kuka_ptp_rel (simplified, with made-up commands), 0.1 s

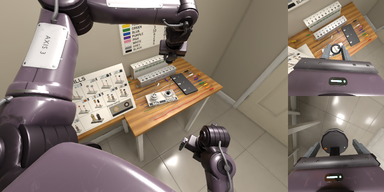R joints -3 1 -29 118 0 -115 30, 372 -59 90, 0 0 -100, 0 -100 0, 110. L joints 121 32 -116 87 -75 -8 -12, 649 231 333, 51 24 -83, 43 -90 0, 35. Torso joints 789. Base. Head 33 49. Camera 123 39 676, 54 36 -76, 55 -84 0

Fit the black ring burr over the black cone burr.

L: PTP_REL {A1 -0.03, A2 -0.05, A3 -0.01, A4 -0.09, A5 0.02, A6 0.01, A7 -0.03}
L: GRIP(30.3)
SET_base({forward 1.6, left -4.5, turn_left -0.80})
